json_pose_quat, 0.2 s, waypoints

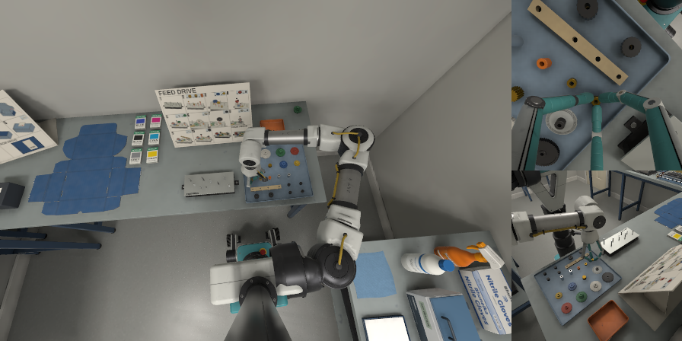R 434 -30 816, 0 0 -100, -15 99 0, 10, tips 0 -12 199, 9 5 199, -10 6 199. Base. Camera 109 -13 1788, 36 -4 -93, -12 -99 0
{"arm": {"position": [0.434, -0.030, 0.816], "rotation": [0.000, 0.074, -0.997, -0.002], "gripper": 0.010, "thumb": [0.000, -0.012, 0.199], "index": [0.009, 0.005, 0.199], "middle": [-0.010, 0.006, 0.199]}, "base": [0.000, 0.000, 0.000]}

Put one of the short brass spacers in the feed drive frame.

{"arm": {"position": [0.434, -0.030, 0.819], "gripper": 0.000, "thumb": [0.000, -0.005, 0.197], "index": [0.000, 0.000, 0.195], "middle": [0.000, 0.000, 0.195]}}
